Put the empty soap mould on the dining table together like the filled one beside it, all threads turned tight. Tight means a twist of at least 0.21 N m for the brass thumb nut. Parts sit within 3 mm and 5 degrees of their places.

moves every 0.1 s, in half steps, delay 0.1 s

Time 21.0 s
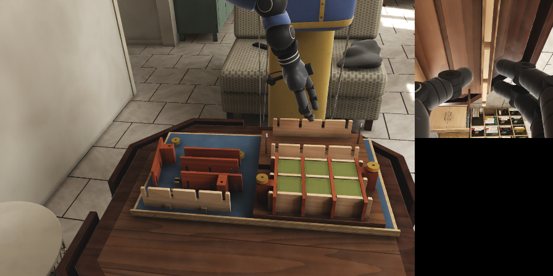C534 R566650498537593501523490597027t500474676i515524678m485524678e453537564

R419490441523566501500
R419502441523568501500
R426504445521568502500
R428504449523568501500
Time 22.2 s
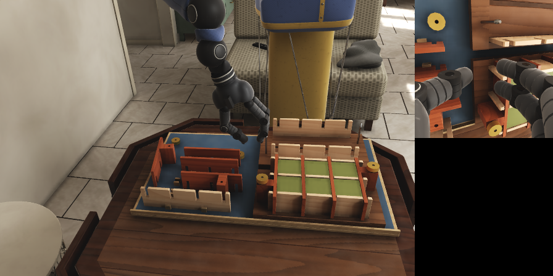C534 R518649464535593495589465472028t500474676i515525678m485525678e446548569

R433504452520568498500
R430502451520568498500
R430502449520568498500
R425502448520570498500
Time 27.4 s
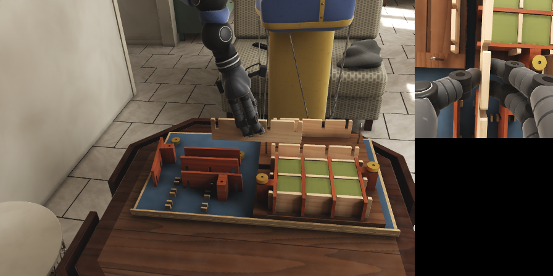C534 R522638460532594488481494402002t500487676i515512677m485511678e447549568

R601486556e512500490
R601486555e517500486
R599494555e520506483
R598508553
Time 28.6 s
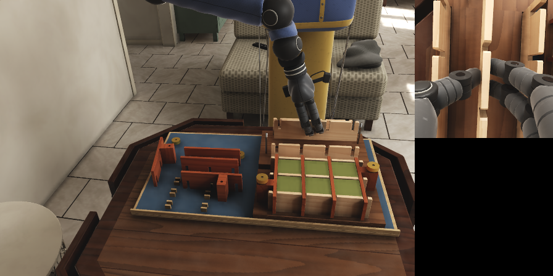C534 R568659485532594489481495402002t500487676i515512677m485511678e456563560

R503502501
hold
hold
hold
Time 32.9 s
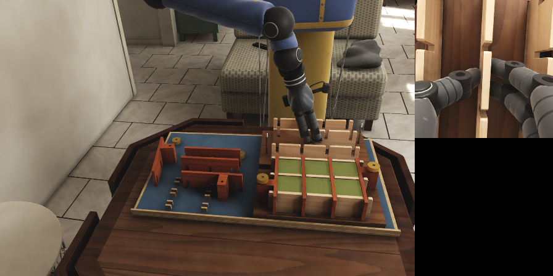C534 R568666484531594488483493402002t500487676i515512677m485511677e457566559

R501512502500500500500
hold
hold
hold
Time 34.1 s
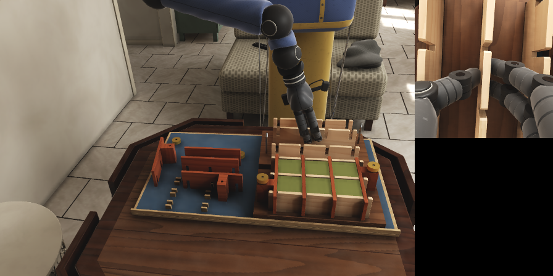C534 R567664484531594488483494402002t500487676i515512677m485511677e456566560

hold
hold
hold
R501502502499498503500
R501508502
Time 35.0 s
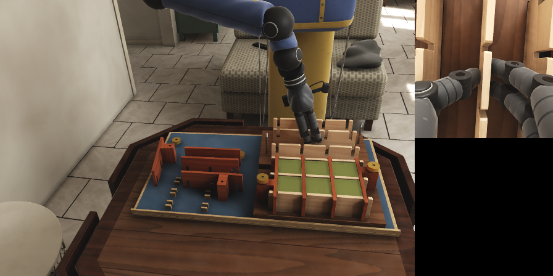C534 R567666484531594488484493402002t500487676i515512677m485511677e457566559

R507506502e505502496
R503508501499500498500e497506503
R501510504e497512503
R499512504e497512503
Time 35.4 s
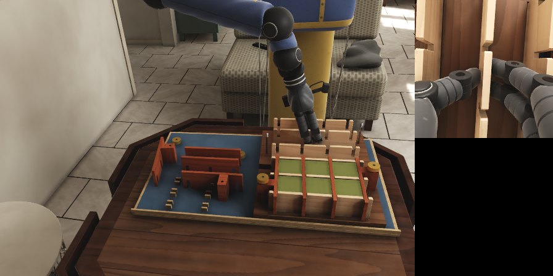C534 R568666484531594488484493402002t500487676i515512677m485511677e457566559

hold
hold
hold
R501506504
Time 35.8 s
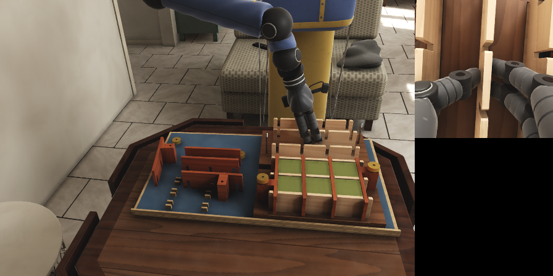C534 R568666484532594488484492402002t500487676i515512677m485511677e456566560

R501500504
R501498502
R500494500
hold
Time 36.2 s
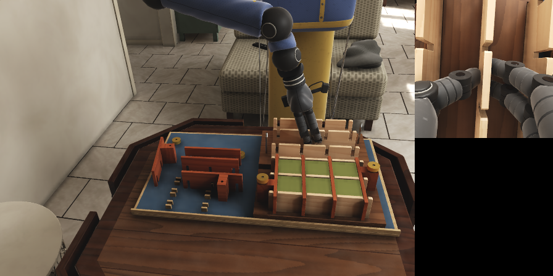C534 R567666484531594488484493402002t500487676i515512677m485511677e456566560

hold
R503496501
hold
R503496501
R503494501
R501492502499498503500
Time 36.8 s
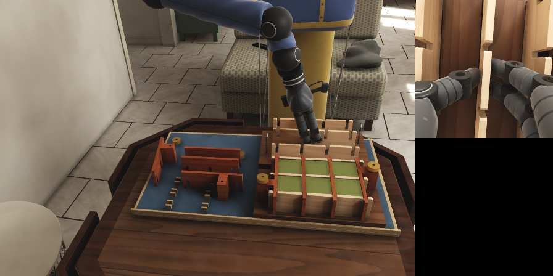C534 R567665484531594488484493402002t500487676i515512677m485510677e456566560

R501496502
R503502501
R504504501
R507500502
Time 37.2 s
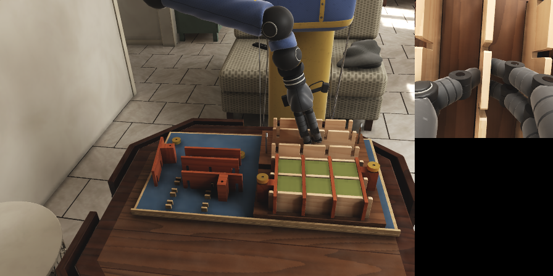C534 R567665484531594488485492401002t500487676i515512677m485510677e457565559

R505502503
R503504501499500498500
R501504502
R499502503499500498500
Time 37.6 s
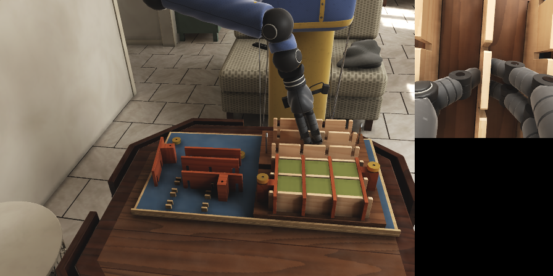C534 R567667483531594488485492402002t500487676i515512677m485510677e457566559

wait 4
R501498502t500515493i500487494m500484493
R501496502t500505498i500496498m500494498
Rt500499500i500501500m500501500
R503496501t500498500i500502500m500502500
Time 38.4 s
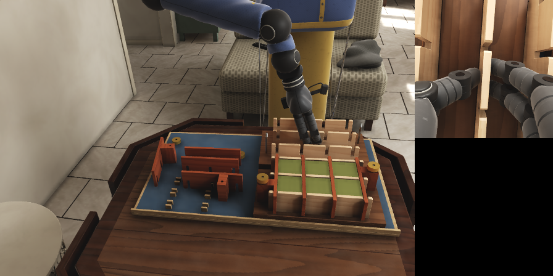C534 R567667484532594487485492402003t500486676i515512678m485511678e456567560

Rt500497500i500503500m500503500
Rt500496500i500504500m500504500
Rt500496500i500504500m500505500
Rm500505500
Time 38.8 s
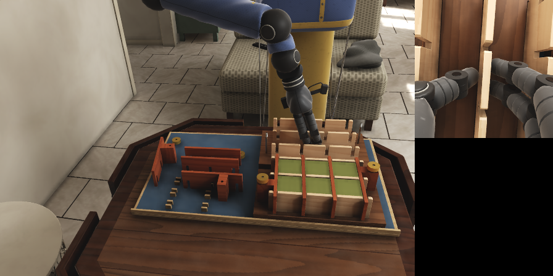C534 R567667484532594487485492402011t500482677i515516678m485515678e456567560

R503494501i500502500
R503480501
R501462502e499478498
R498436501e497464499
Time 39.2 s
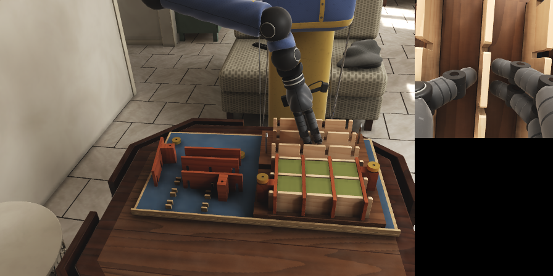C534 R567665484532594487485492402016t500480677i515518678m485519678e456566560

R491418499499500503500e492454502
R467418494491502511500
R441432487483504520500
R420458479482506524500
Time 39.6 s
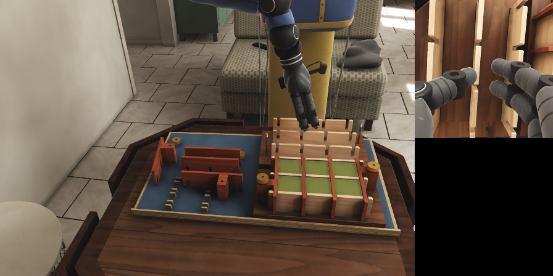C534 R564651483529595484484489402017t500480677i515519678m485519678e454556561

R411488475483506526500e487470512
R404502473488506529500e490474509
R404504473493506531500e504476499
R403508471497506532500e514474491
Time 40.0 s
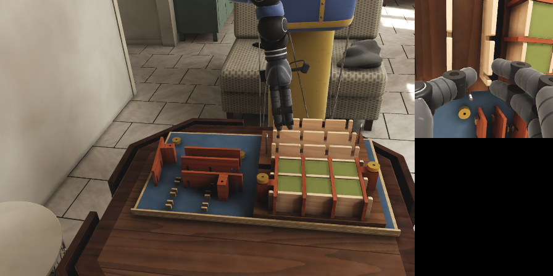C534 R541646477508596472484473405017t500480677i515519678m485519678e450548565

R405508471504504532500e532448482
R403506470512504532500e554426471
R403504470518506532500e568426464
R403506470522506531500e581436458
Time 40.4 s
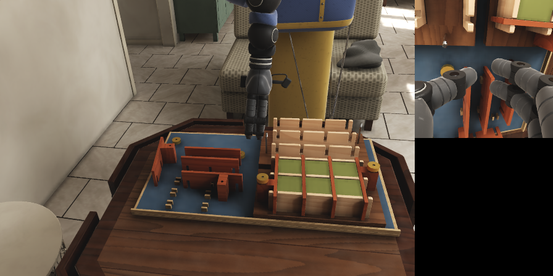C534 R520649470486596477487476404017t500480677i515519678m485519678e456538562

R404510469523506528500e589448456
R418518473524506522500e590474453
R437526478520506519500e580506454
R463526489512502513500
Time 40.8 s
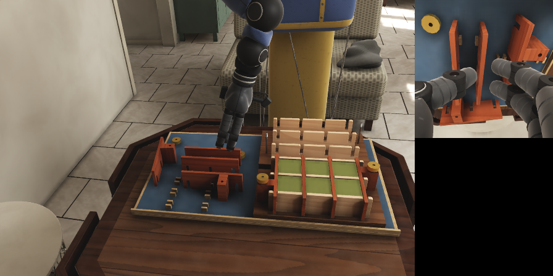C534 R502651465471595493486489402017t500480677i515519678m485519678e472526554

R487522498
R496512501501500502500
hold
hold
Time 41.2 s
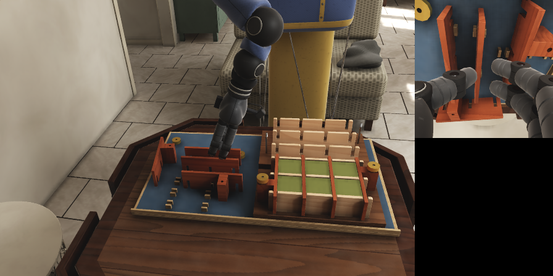C534 R497657464466594499486494401017t500480677i515519678m485519678e477529550

hold
hold
hold
R504512505501500502500
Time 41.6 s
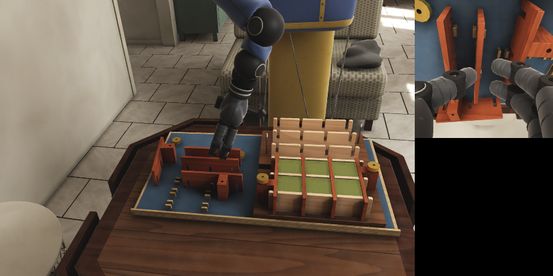C534 R497657464466594499486494401017t500480677i515519678m485519678e478529550

R507528508
R506534506
R505530503500502500500
R503524501
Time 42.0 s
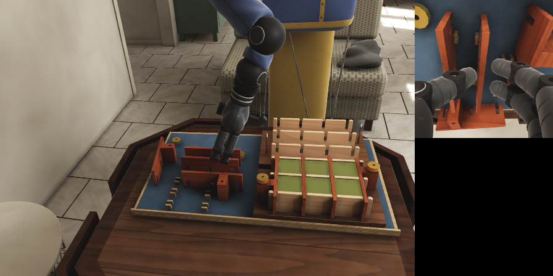C534 R497662464465594500486494401017t500480677i515519678m485519678e478533549

R503520503t500504500i500497500m500496500
R502512506t500505500i500496500
R502504506t500505500i500496500m500496500
Rt500505500i500496500m500496500
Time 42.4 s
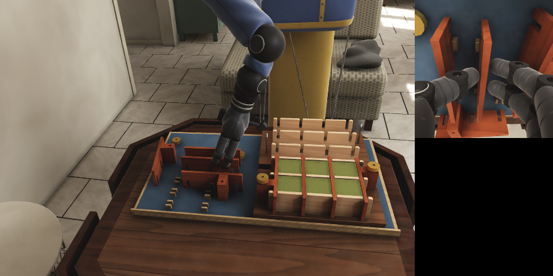C534 R498667465465594500485494401010t500483677i515516678m485516678e479536548

Rt500505500i500496500m500496500
Rt500501500i500496500m500495500
Rt500504498i500497499m500497499
R503496501t500513494i500491496m500491496
R503484501t500522489i500485493m500485493e508494498
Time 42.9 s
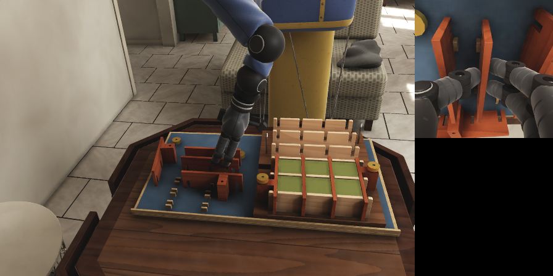C534 R498667465465594500485494401005t500486677i515513678m485513678e478536548

R503464503t500523488i500483492m500483492e506482500
R509436503500498500500t500523488m500482492e502468506
R517416507502494499500e502458508
R533406513503480497500e498442515
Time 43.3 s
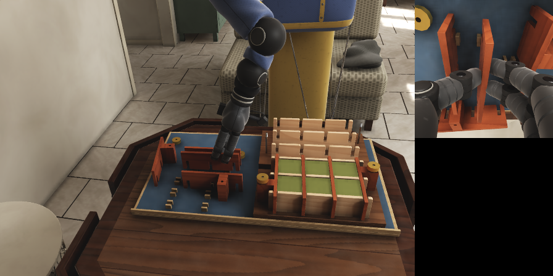C534 R498661465465594500486494401002t500488676i515512677m485512678e478531549

R552412519505464494500e505420522
R573426525506454492500e507422523
R587446531506450492500e503446518
R597470535504446492500e500468513
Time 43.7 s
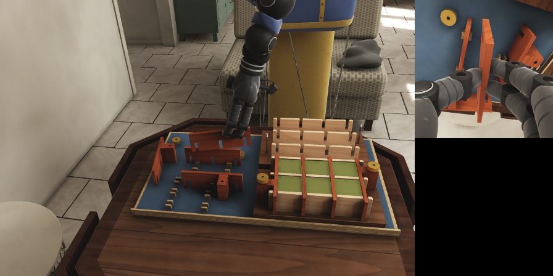C534 R506644468468595495504496400002t500488676i515512677m485512678e478514554

R601484536504442492500e492488509
R603494535502440493500e492504502
R601496536500440494500e496502501
R604494537499440496500e504492501
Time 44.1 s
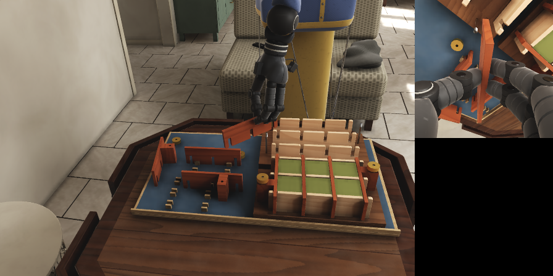C534 R530639475479597485549497413002t500488676i515512677m485512678e478509556

R604494537497440497500e510490499
R604494537495442497500e514490498
R604496537494444500500e519494494
R603500535492446502500e526498488
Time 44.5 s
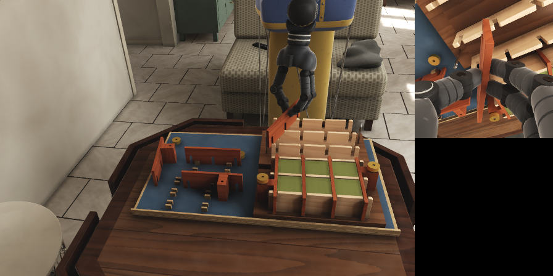C534 R552638482489596475582495443002t500488676i515512677m485512678e480506557

R599506534492450502500e531502484
R589514531492458502500e532508482
R571520526494468502500e528512483
R547520517496482501500
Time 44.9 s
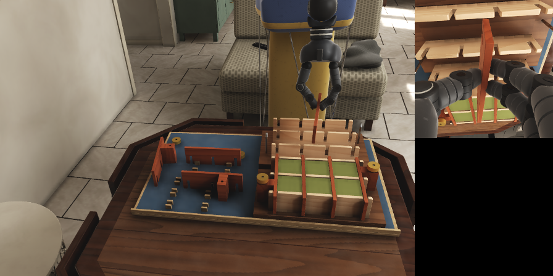C534 R570639488496595468596495473002t500488676i515512677m485512678e488504553

R521516508497494499500
R508510504499498498500
hold
hold
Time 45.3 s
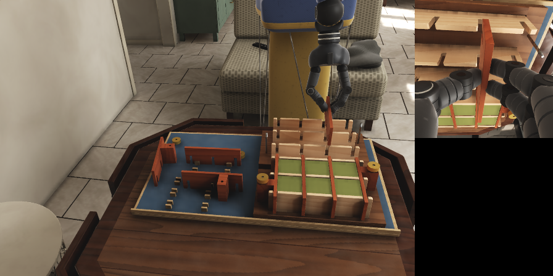C534 R579644491500594466599494485002t500488676i515512677m485512678e491507551

hold
R498498501497500499500
R491502499495498497500
R492506500496498499500
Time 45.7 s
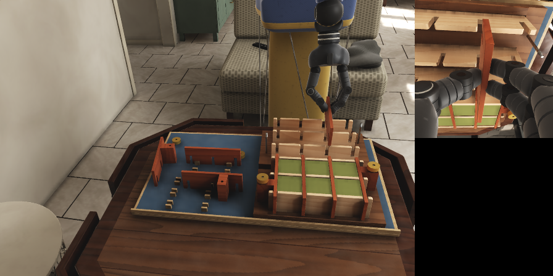C534 R578644491501594465599494485002t500488676i515512677m485512678e490507551

R498506501
R505506503
R505508503
R501516504
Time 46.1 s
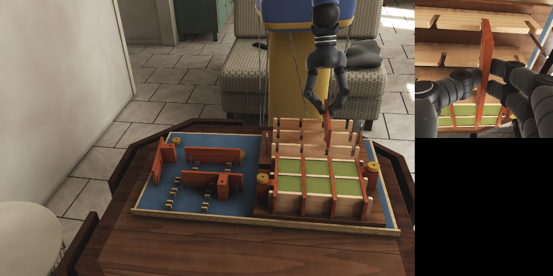C534 R577645491501593464599493486002t500488676i515512677m485512678e489508551

R501522502
R501524502e501520491
R503524501e504516492
R503520501
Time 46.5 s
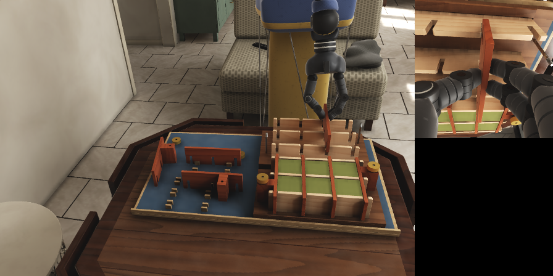C534 R577650491501593464599493486002t500488676i515512677m485512678e489511550

R503516501
R501516502
R501522502
R503524501
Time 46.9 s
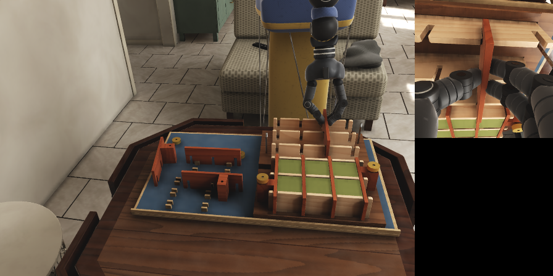C534 R577655491501593464599493486002t500488676i515512677m485512678e490514549

R503524501
R503520503
R501514504
R501506502
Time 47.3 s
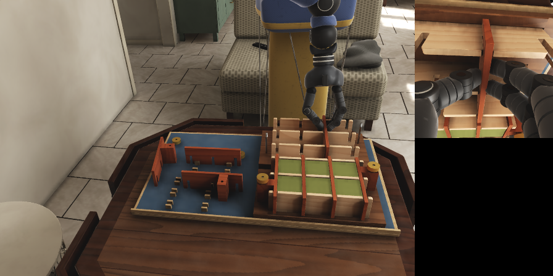C534 R577660491501593464599493486002t500488676i515512677m485512678e490519547

R503502501
hold
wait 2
R501496502t500511495i500491497m500491496e502498499
Rt500499500i500499500m500499500
